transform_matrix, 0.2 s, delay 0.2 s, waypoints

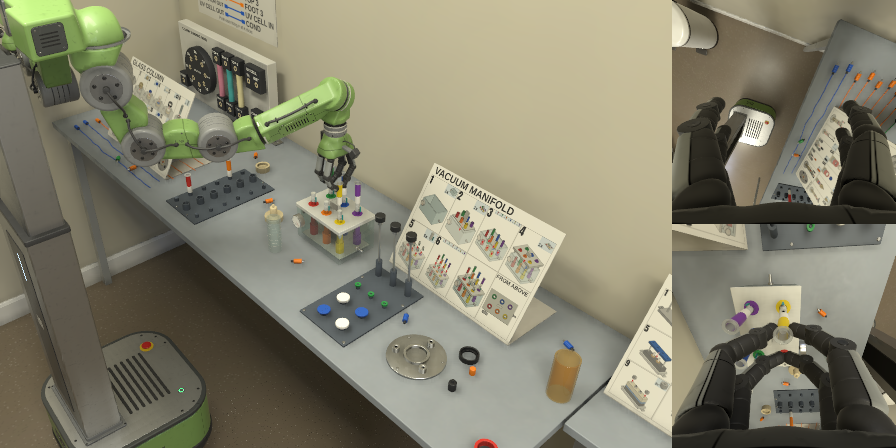R 557 -416 230, 0 0 -100, -100 -2 0, 9, tips 19 -13 146, 18 12 146, -18 6 144, -18 -6 144. L 122 686 285, 0 -1 -100, 95 32 0, 126, tips 18 74 147, 18 -74 147, -18 -74 147, -18 74 147. Base. Camera -418 -1652 1204, 51 64 -58, 78 -62 0
right matrix: 0.024 -1.000 -0.002 0.557 -1.000 -0.024 0.001 -0.416 -0.001 0.002 -1.000 0.230; gripper: 0.009; thumb: 0.019 -0.013 0.146; index: 0.018 0.012 0.146; middle: -0.018 0.006 0.144; ring: -0.018 -0.006 0.144
left matrix: -0.323 0.946 -0.001 0.122 0.946 0.323 -0.005 0.686 -0.005 -0.003 -1.000 0.285; gripper: 0.126; thumb: 0.018 0.074 0.147; index: 0.018 -0.074 0.147; middle: -0.018 -0.074 0.147; ring: -0.018 0.074 0.147
base: 0.000 0.000 0.000

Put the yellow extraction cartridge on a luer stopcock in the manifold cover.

right matrix: 0.023 -1.000 0.003 0.557 -1.000 -0.023 -0.005 -0.418 0.005 -0.003 -1.000 0.220; gripper: 0.000; thumb: 0.019 -0.004 0.143; index: 0.018 0.000 0.141; middle: -0.018 0.000 0.141; ring: -0.018 0.000 0.141
left matrix: -0.321 0.947 -0.001 0.121 0.947 0.321 -0.005 0.687 -0.005 -0.003 -1.000 0.284
